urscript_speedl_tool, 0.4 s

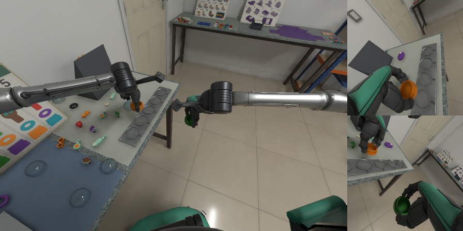R 82 398 334, 0 100 0, -19 0 98, 49, tips 16 14 125, 24 77 126, 6 77 125, -10 42 58, -22 41 53. L -146 395 403, -1 100 0, 32 0 -95, 48, tips 15 -14 125, 24 -77 125, 6 -78 125, -10 -41 59, -21 -40 53. Base. Head -14 42. Camera 492, 2 76 65, 100 -3 0

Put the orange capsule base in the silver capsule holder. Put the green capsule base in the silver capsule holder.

speedl(in_tool([0.000, 0.000, 0.000, 0.00, 0.00, 0.00]), a=5) # right
rq_move(165) # right
set_thumb([0.000, 0.000, 0.000]) # right
set_index([0.000, 0.000, 0.000]) # right
set_middle([0.000, 0.000, 0.000]) # right
set_ring([0.000, 0.000, 0.000]) # right
set_little([0.000, 0.000, 0.000]) # right
speedl(in_tool([0.018, -0.019, -0.001, 0.00, 0.00, 0.00]), a=5) # left
rq_move(166) # left
set_thumb([0.000, 0.000, 0.000]) # left
set_index([0.000, 0.000, 0.000]) # left
set_middle([0.000, 0.000, 0.000]) # left
set_ring([0.000, 0.000, 0.000]) # left
set_little([0.000, 0.000, 0.000]) # left
set_base([0.000, 0.000, 0.000])
set_head([0.00, 0.00])
